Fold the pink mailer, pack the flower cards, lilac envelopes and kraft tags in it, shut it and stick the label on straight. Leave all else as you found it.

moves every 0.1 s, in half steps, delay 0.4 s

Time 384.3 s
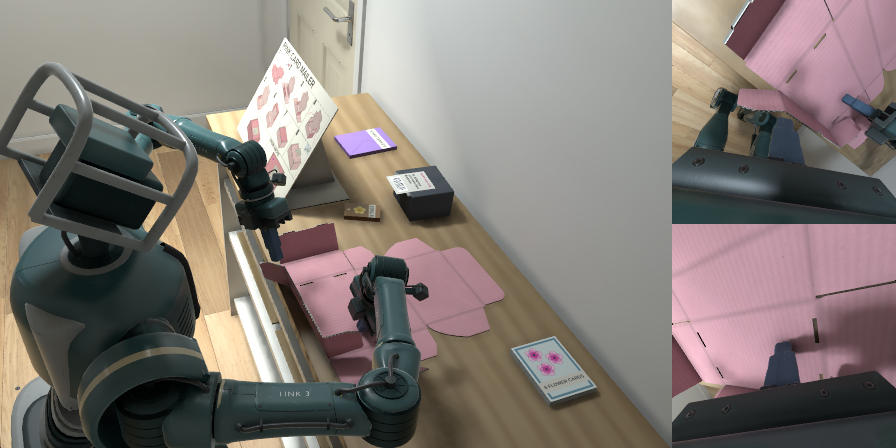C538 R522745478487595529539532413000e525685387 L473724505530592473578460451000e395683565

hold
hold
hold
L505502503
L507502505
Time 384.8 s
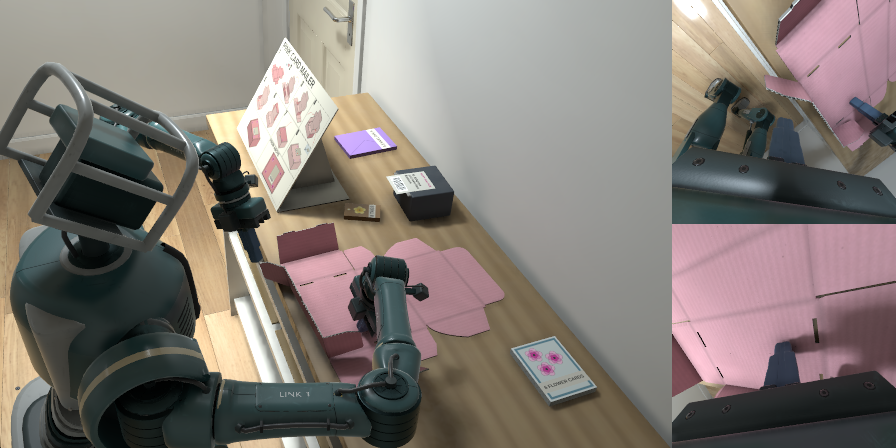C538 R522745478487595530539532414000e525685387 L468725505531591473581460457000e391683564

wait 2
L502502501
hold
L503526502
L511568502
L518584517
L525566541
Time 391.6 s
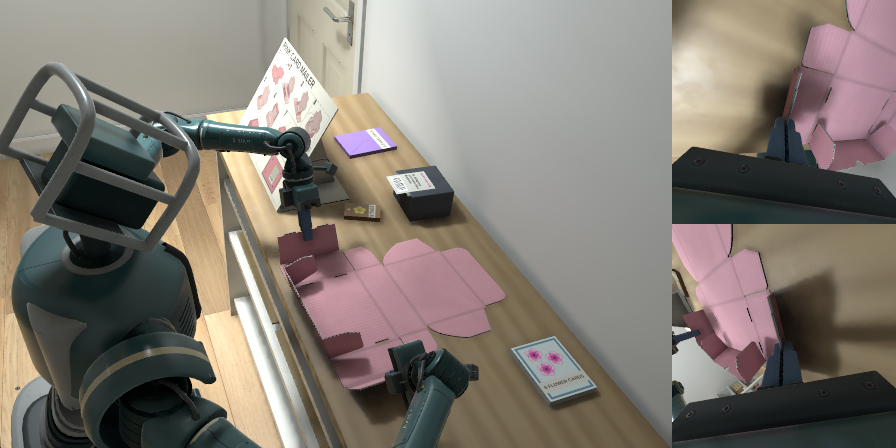C538 R534737439475578557531563429002e512689341 L493735534515593467538464415002e410688564

R517498475 L512498472
R517500475500498500500 L512498472500500500500
R515498479498498499500 L512496472
R503484495486500493500 L511480476502500501500
R493470514473500486500 L510464478503500502500
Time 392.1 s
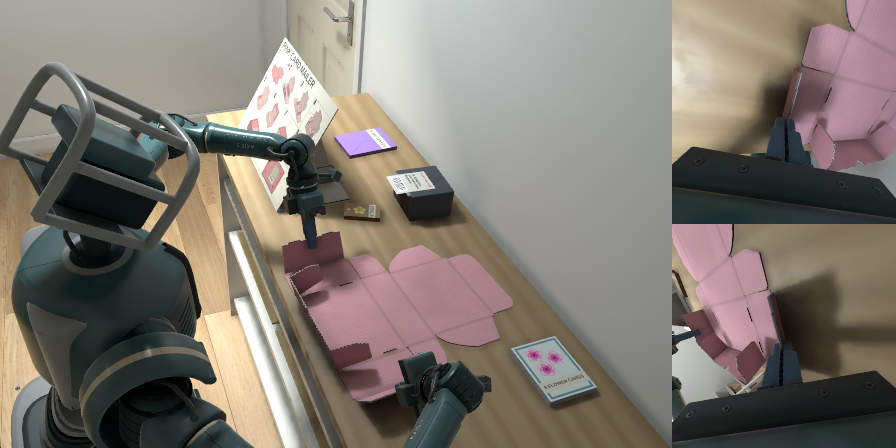C538 R538737432474578557533563429002e510689338 L496735527516593467539464415002e415688563

R487466525467498485500 L510454475508500503500
R485470529469498486500 L512454469511500505500
R483466532473498486500e526462550 L515458464511502505500
R481458535476498489500 L517464461511502505500
R477454545480498491500 L519470458511500505500
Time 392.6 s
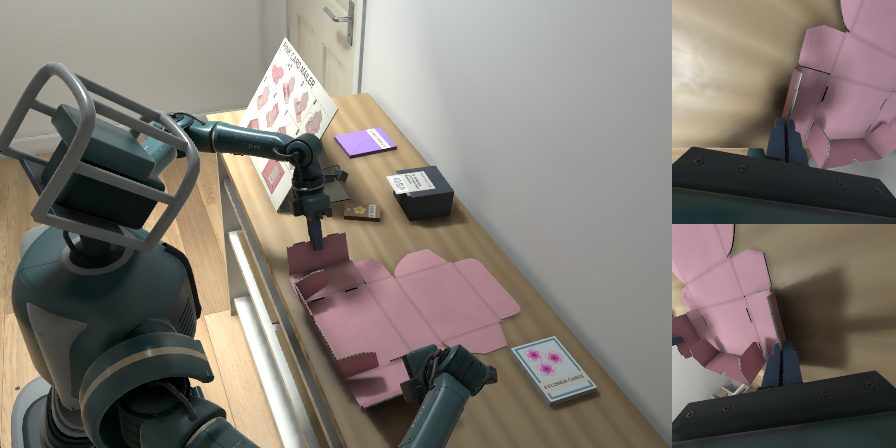C538 R540732431481589541537545419002e513685342 L499728521513596474541471414002e421685562

R474458552481498492500 L521474456511500505500
R472466558483498493500 L522482454511500505500e552474470
R470476562483498493500 L523488453513500506500e553472466
R467488565483498493500 L524494451514500507500
R469498563483498493500 L522500454513500506500
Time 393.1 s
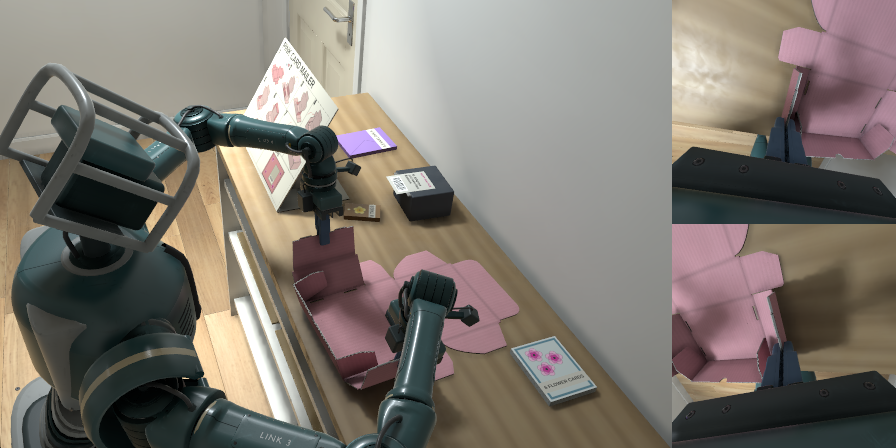C538 R536720439493598516541517411002e520674358 L503718512506599488542487410002e435678556

R477506540489498495500 L515504471508500503500
R492510512498498499500 L503506495500500500500
R508512474511498505500 L489508526489500495500
R522518447522498510500 L475514553480500491500
R528530434526498511500 L472524566474500489500
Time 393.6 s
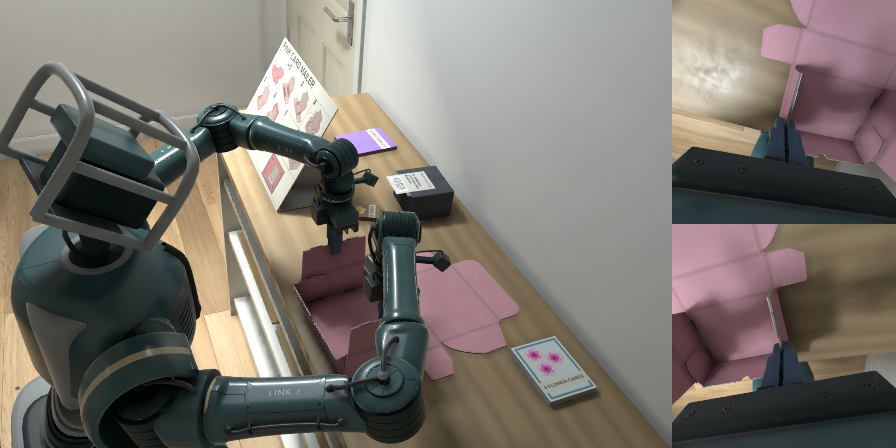C538 R529715453501600499542499409002e523666379 L508715501500600501542501409002e448672546

R526536440525500513500 L474532560474500489500
R514528466516500509500 L484524537483500493500
L494512513
R499504502502498501500
R498504503
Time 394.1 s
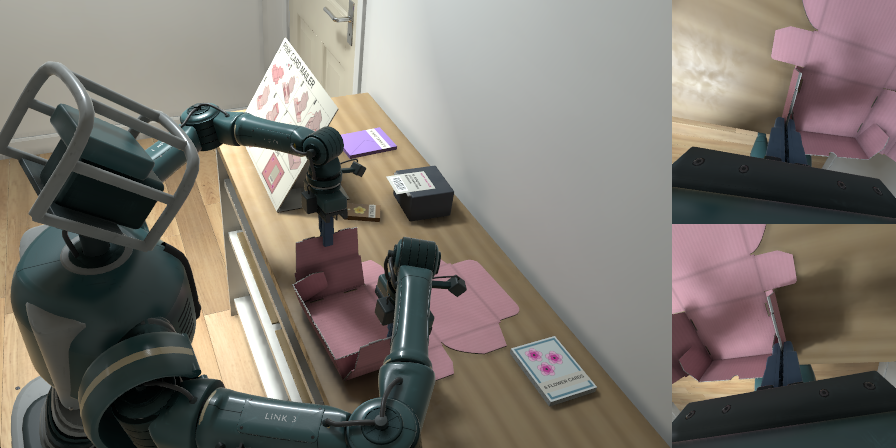C538 R535719441493598516541518411002e520674359 L502719514508598484541482411002e432678557

hold
R498502503502498501516 L500502500498500499516
R499498497 L498498503
R505490489503500502529 L497488512496500499526
R519466486508500503500 L504464522492500497500
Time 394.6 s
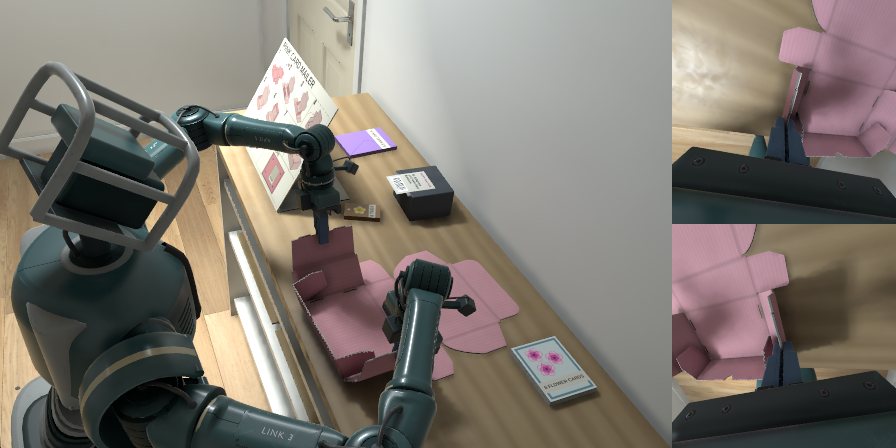C538 R536720439492598519541520411002e520675357 L501720515509598482541480411002e430680558

R534448497509500504519 L520448528492500497516
R553462525501500503500e512480542 L552462526499500502500
R570488550490498500511e523478586 L584488519505502506510
R577506565487498498500 L600506517509502508500
R571518563488500497511 L595518514510500507512
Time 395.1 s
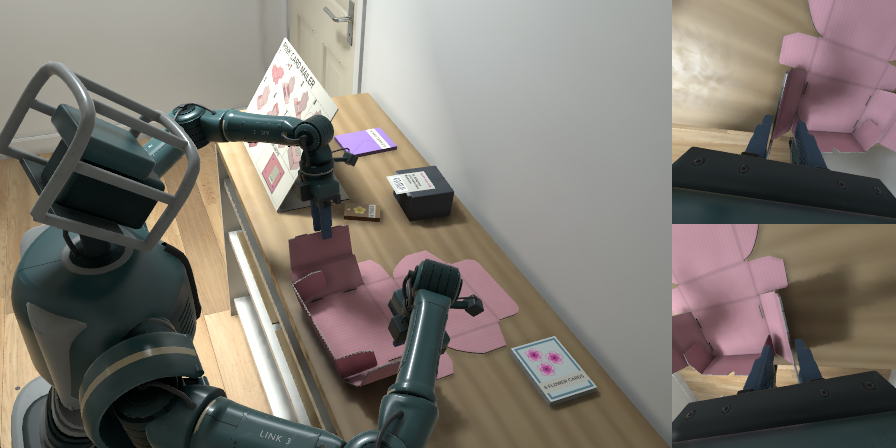C538 R540714437490597523541525412041e519674355 L502713520511597477541475412041e429678559

R548550547488500497500 L567548505512500508500
R523582533486500495510 L540580498512500508510
R508600520486500495500 L522598493513500506500
R500596514488500497500 L510596492511500505500
R498560506 L503558495
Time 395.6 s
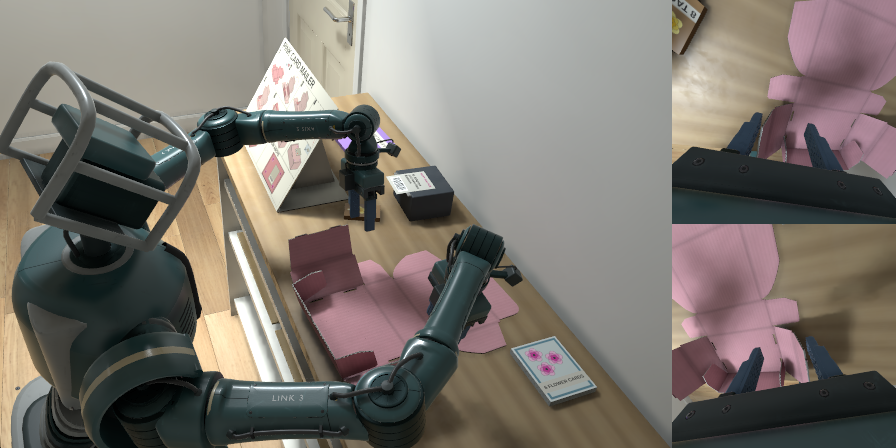C538 R557717451490599513542516411061e524672380 L524716523503599484542484410062e450676546

L501520498502500501500
hold
hold
hold
hold
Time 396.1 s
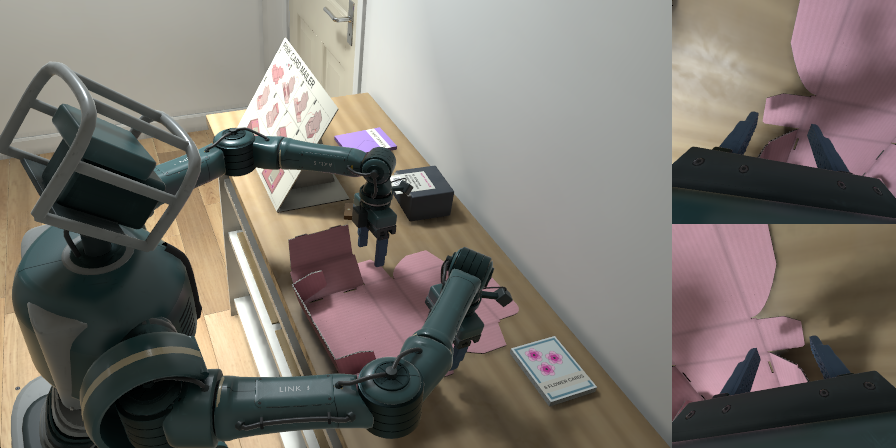C538 R557735455492600505542508410070e525679386 L527734522499600491542492410070e454683542

R504530501 L497528501
R506556502 L497554501500498500500
R504556501 L499556502
R500536500 L500538500
R495518507500500500500 L503518492
R494508513 L506506487
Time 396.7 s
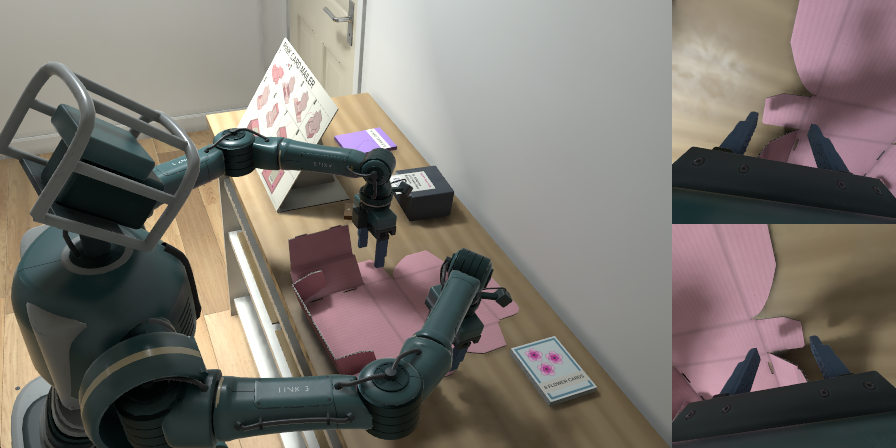C538 R558739454492600505542508410070e525682387 L527738522499600491542492410070e454686542

R490508518 L508506481
R489504524 L509502480
R489490519 L507488483
R490474518 L507472486e505478496
R489462519e500478507 L508460481e505474496
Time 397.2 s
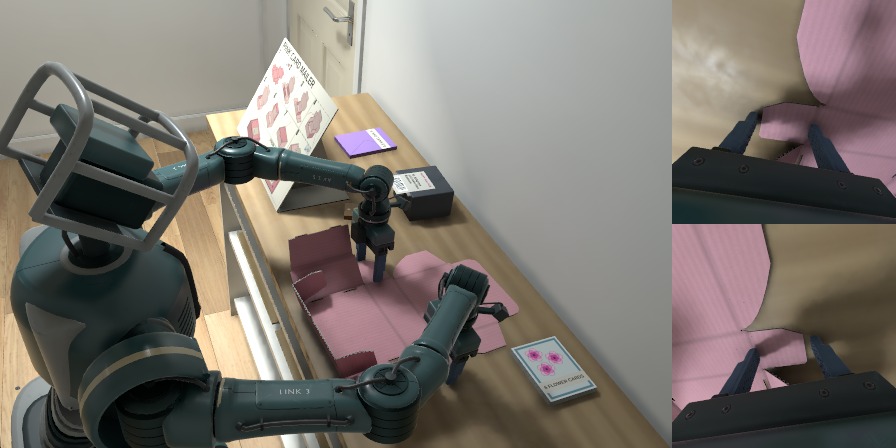C538 R558745455493600504542506409071e525684388 L527745521499600492543493410071e455688541

R486460524 L510460475
R485464529 L510466471
R484472530 L512472469
R486484524 L510484475
R492502512 L503502488
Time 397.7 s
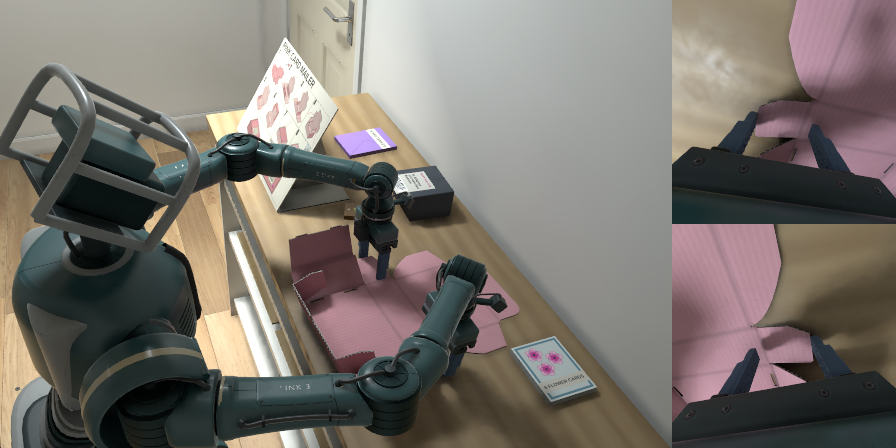C538 R557739457493600503541506409072e524680390 L528739520498600493543494410072e456684540

R511520476 L490520522
R522534450 L477534547
R516542463 L482542536
R503542495 L495542507
R493526517 L509526484
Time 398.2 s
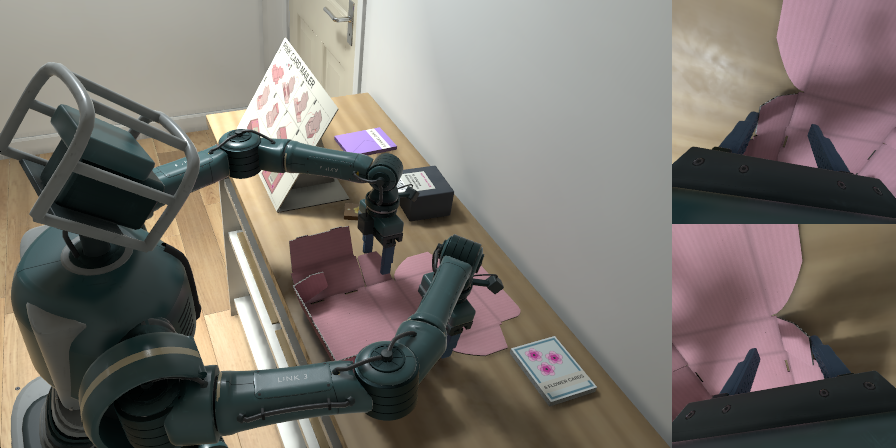C538 R555735461493600504542507410070e524679391 L530734516498600492543493410070e457683539

R487504525 L513504475
R487480525 L512482472
R487468525500500500495 L511468474500500500495
R485468529 L514466469
R485474529502498501481 L514474469498502499482
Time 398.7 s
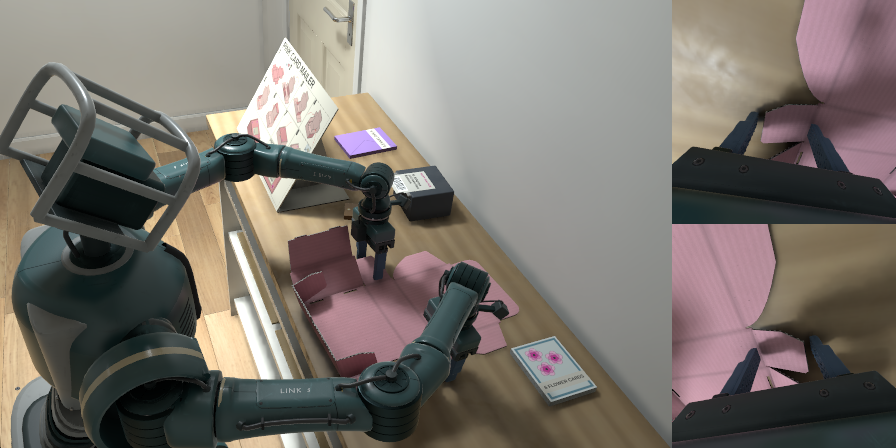C538 R557744457492600505542508410070e524683389 L528743520499600491543492410070e456686540

R492480519 L509480480498500499500
R495484511500500500474 L505482486498500499474
R498488503496500499500 L502488494502500501500
R499492502493500500474 L501494498507500505473
R498498499491500499500 L499500502508500506500
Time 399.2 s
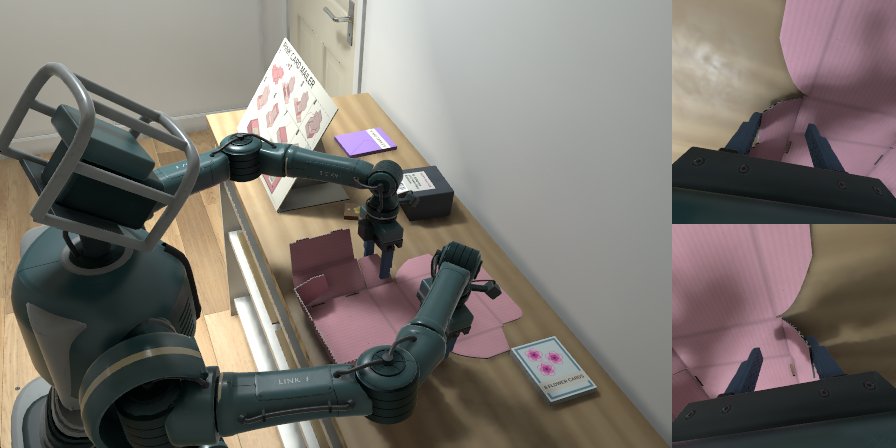C538 R554737463492600505543508410053e524679394 L531736514498600491542493410053e459683537

R499500497489500498500 L499500502508500506500
hold
R500498500 L498498499
L499500502502500501500
R500500500500500500485 L500500500502500501486
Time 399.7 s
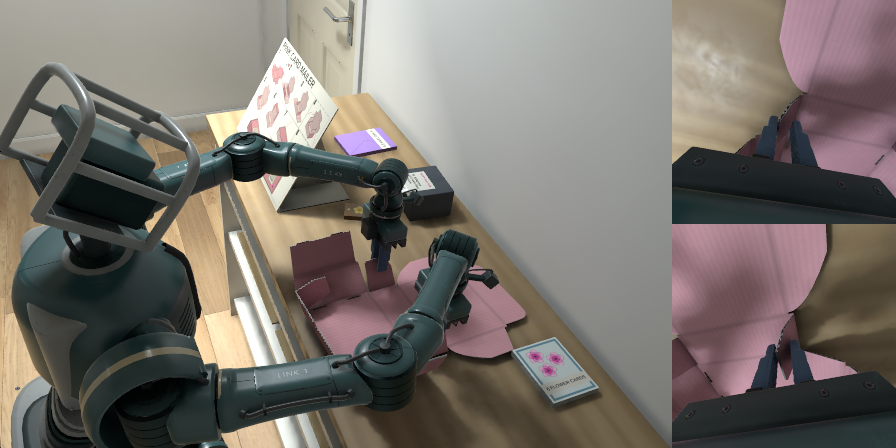C538 R554735463493600499542502409015e523678397 L531734513496600495543498410014e461681534

L501500498500500500500
hold
hold
hold
hold
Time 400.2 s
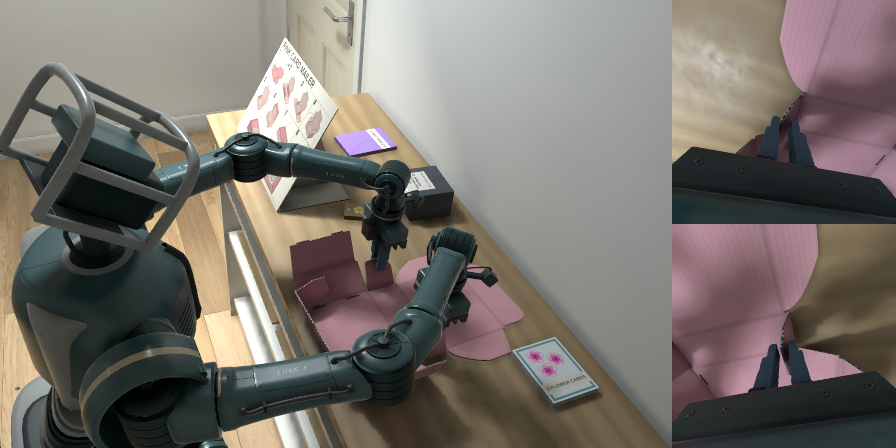C538 R554734463494600497542500409009e523677398 L531733513494600497543500410009e461680533

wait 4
R506502502506498485500 L501506506509498487500
R509498504513498467500 L502504504516498470500
R512498503517500461500 L505502506519498462500
R512498504518500459500 L507504507519500462500
R513500502518500459500 L509504508519500462500
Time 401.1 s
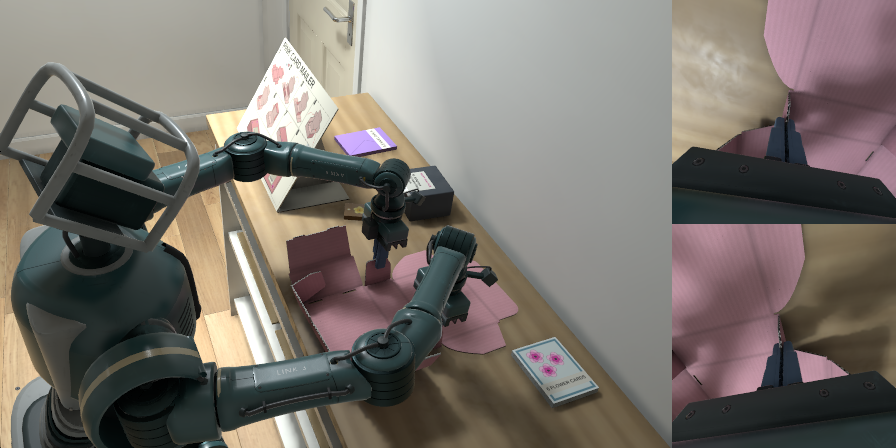C538 R554734464495600498542500409002e523677396 L531733513496600497543499410002e460680535

R511502502517500461500 L507506507519498465511
R509504501511500476500 L505508506513498477500
hold
hold
R503506499502502494500 L501502498499502502500
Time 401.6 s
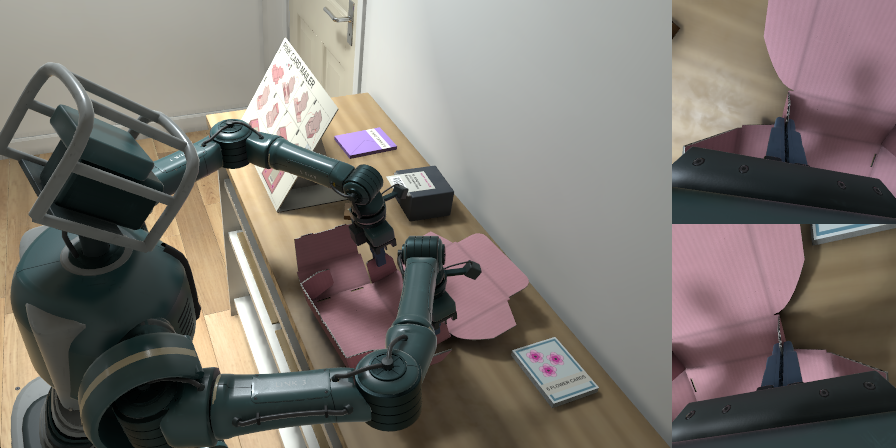C538 R555732465528595514544500410002e524674383 L532731513529595513544499410002e451678545

R498506496509502480500 L495504494491500520500
R491506492514500466500 L486506488482500541500
R487508491516500463500 L483504486476500549500
R485510490517500465500 L480504486476500549500
R485512490515500467500 L481504489477500547500
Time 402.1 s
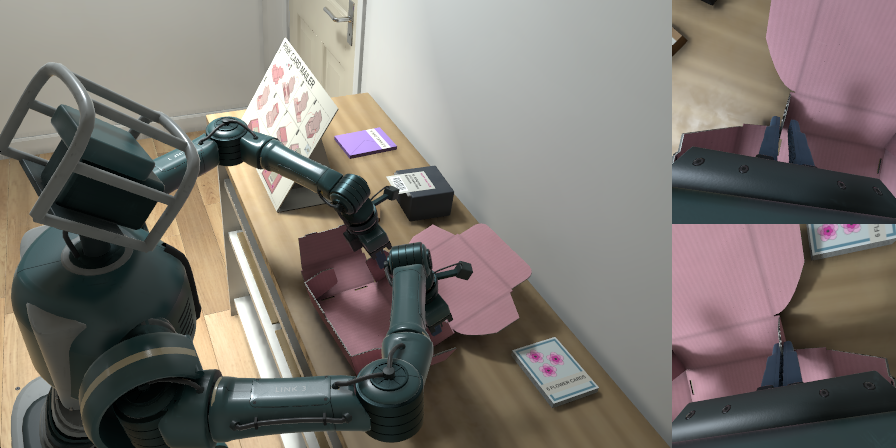C538 R556732465536592517543500410002e524674380 L532732514533593516544500410013e452679544

R487512491513500470500e499510487 L482504490479500544487
R492512494507500483500e500508493 L486504495486500527500
R497512498e501506496 L493502503
hold
R499512497499500502511
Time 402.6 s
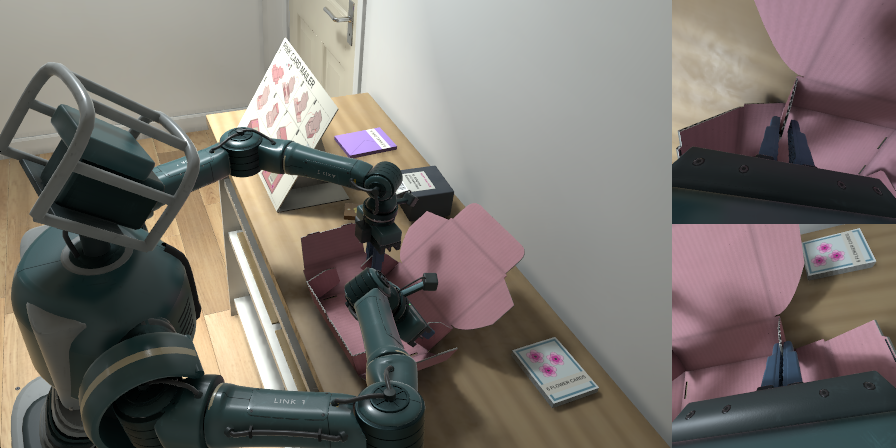C538 R552731463564570531543500410002e524676372 L527733510490599495544500410013e462681533

L501502506502498501500
hold
hold
R497500501499502502500 L499502502503500495500
R487504501493500514500 L493508500511500481500
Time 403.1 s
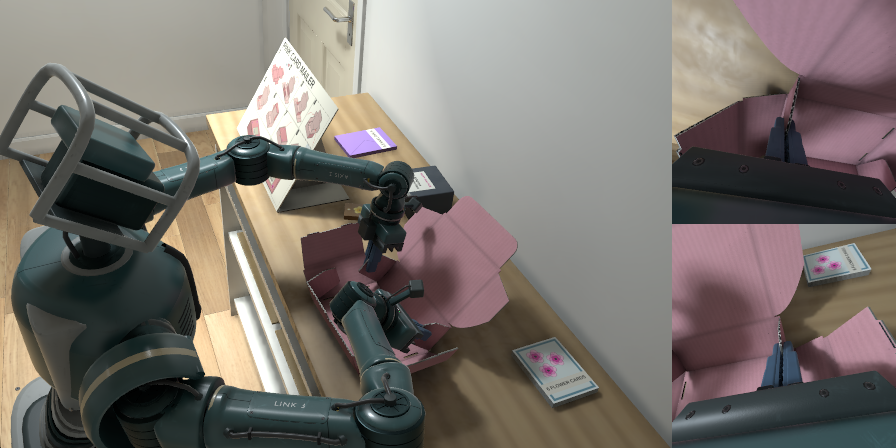C538 R551733462567567533544500410009e524677372 L526733510482598491543499410002e463681532

R478508500487500530500 L488514497517500465500
R473510496482500536500 L485518494519500458500
R476514493481500538500 L485520494521500459500
R480518491482500536500 L485520494521500459500
R481522492483500535500 L487522494520500460500
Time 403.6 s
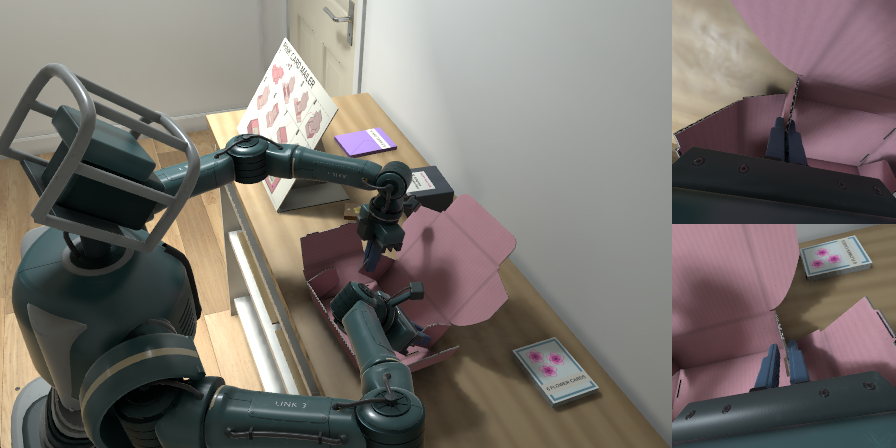C538 R549733462562573530544500410013e524675373 L525734510490599495544500410002e458681538

R483520493485498533500 L489522495518500464500
R486518495487498530500 L489522495514500469500
R492510497493500517500 L493516495507500483500
hold
hold
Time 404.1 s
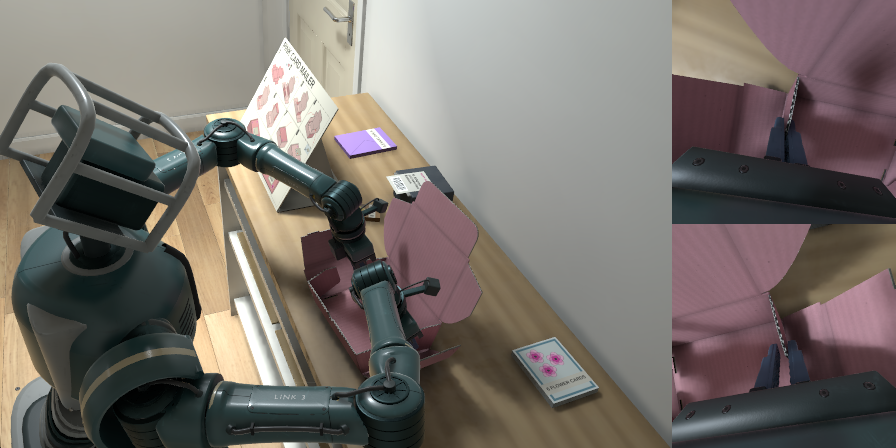C538 R543738460534593515543499410013e524675377 L522738509529594515544501410002e447681548

hold
R500502500
hold
R495478497498500503500
R488436492495498507500
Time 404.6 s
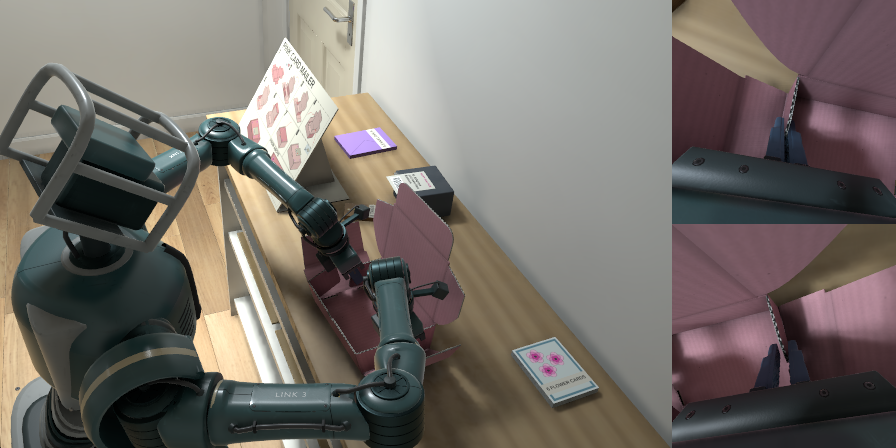C538 R542740459524597511544500410013e524675379 L521739508541589520544500410002e445682550

R484424489499510509514
R481450489502534511500
R482478490505554511526e497482501
R484490491506562509500
R482496490507566507524
R484496491507566507500
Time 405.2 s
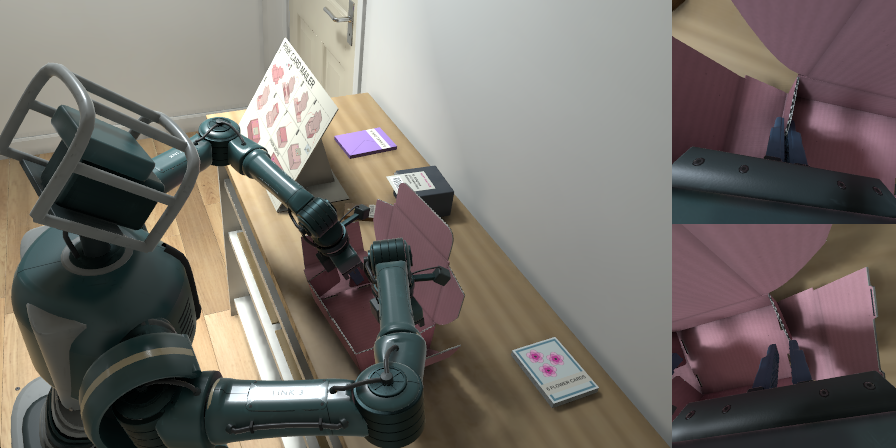C538 R538728457519598509533502406025e523670377 L521739508541589520544500410002e445682550

R484496491509566508522
R484496491508566510500
R482496490506564509522
R484494491507566507500
R484496491507566507522e497490493
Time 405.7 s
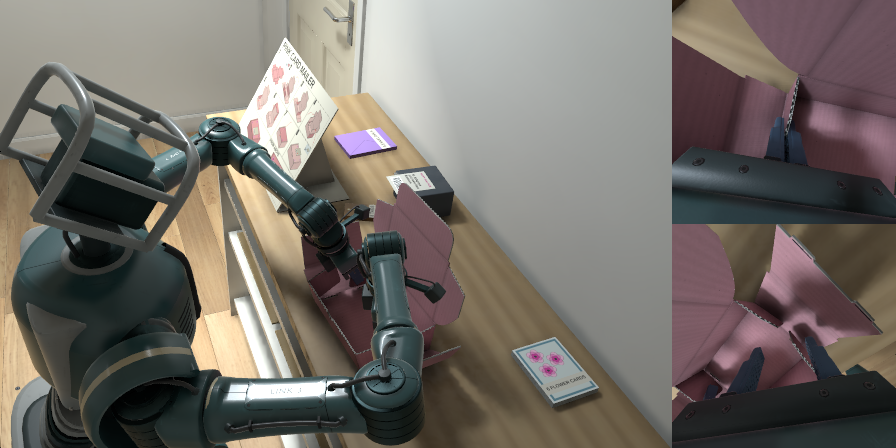C538 R534726455516599505473510404067e523668376 L521739508541589520544500410002e445682550

R486498493508566510500e497490493
R487510494507556507512
R492526494504540505500
R503532499502524504500
R516526509
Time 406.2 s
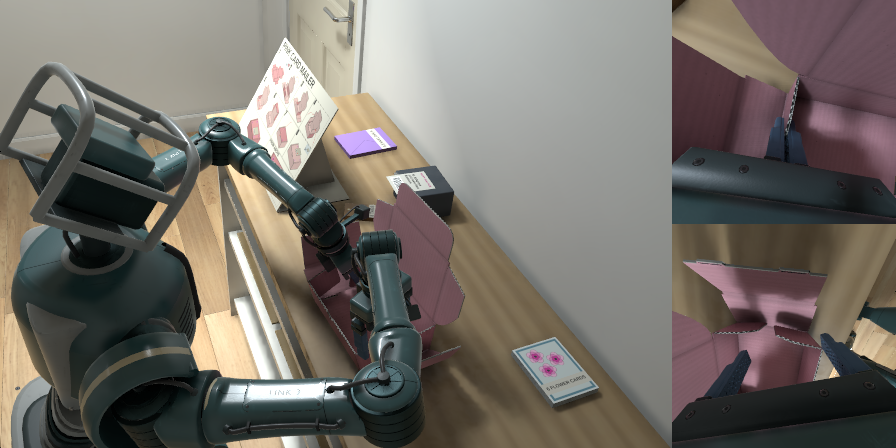C538 R529724452511599504422511438104e522667375 L521739508541589520544500410002e445682550

R519520511
R513520506
R509518504500500500487
R511516505
R511516505
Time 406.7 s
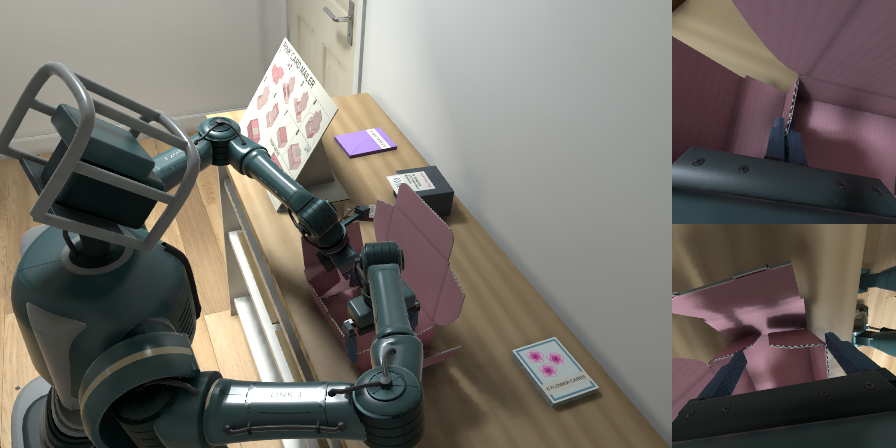C538 R531731453509599504411510456110e523670375 L521739508541589520544500410002e445682550

R506516502
hold
hold
hold
hold
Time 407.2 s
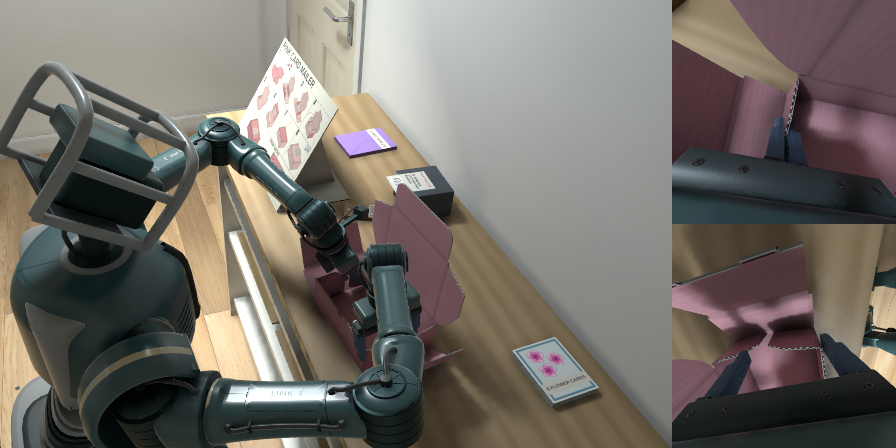C538 R533732454511599505411512456097e523670376 L521739508541589520544500410002e445682550

L499502494498500503511
L497496491497498505500
L491472489491498516500
L485446490486500527500
L481434492484502528500
L480430498480500522500
L479420512473500504500
L479416527467500487504
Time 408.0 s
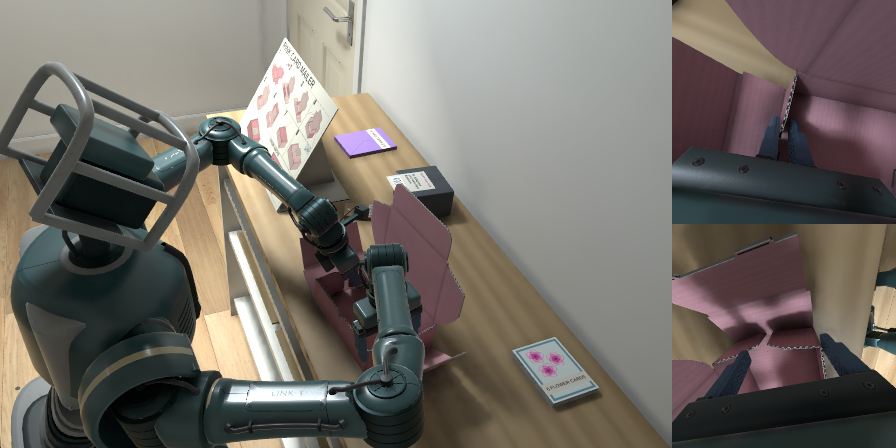C538 R533732454511599505411512456097e523671376 L519735506534593517545500411013e446679549

L475432551464498478500
L471458570463498477505
L468486582464498478500
L467504587466498479500
L472514587464498478500
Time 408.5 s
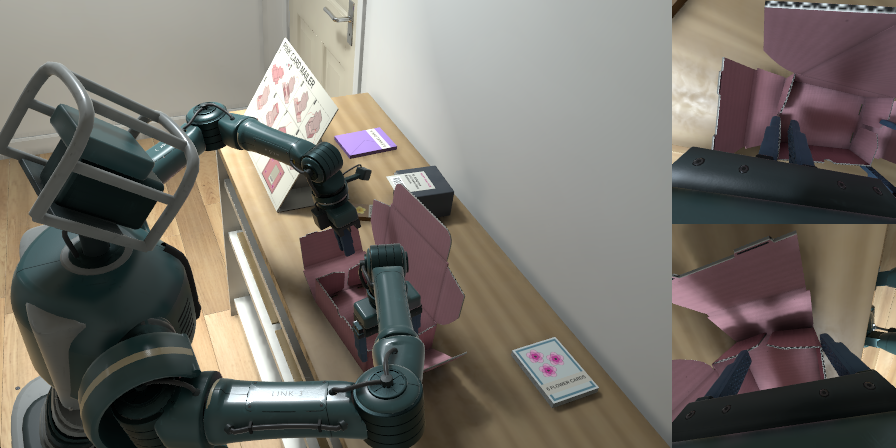C538 R533732454511599506411512456097e523671376 L513714509530595493544480412017e433675557

L476522581464498478500
L490546549472498484500
L509568516482500488500e471522500
L522578486487500494500
L525578474491500496500
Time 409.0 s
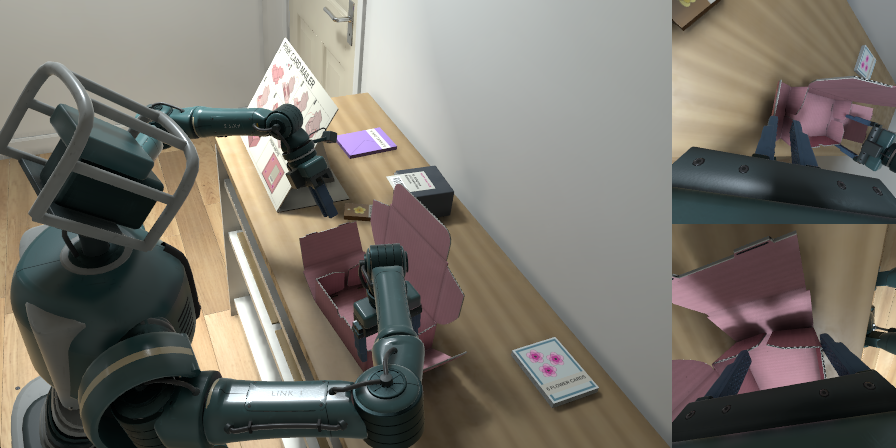C538 R533732454511599506411512456097e523671376 L504712532549579464537444426019e402685565

L527578468492500497500
L525570471492500497500
L517544482
hold
hold
